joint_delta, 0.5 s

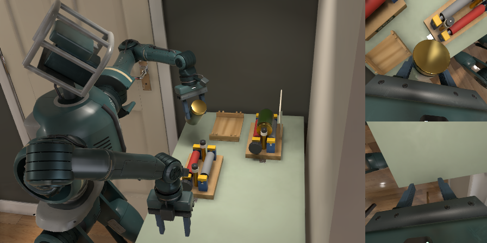R joints 143 37 -147 126 -63 56 148, 363 -201 141, 1 -1 -100, 100 3 1, 58. L joints 82 102 -74 133 100 -83 -17, 301 366 155, 15 -16 -98, -75 -66 0, 59. Torso joints 383. Base. Camera 635 -919 957, -25 81 -53, 97 23 -9

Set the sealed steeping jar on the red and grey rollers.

R500501499501499499500500 L574089466473470191671490 B500500500
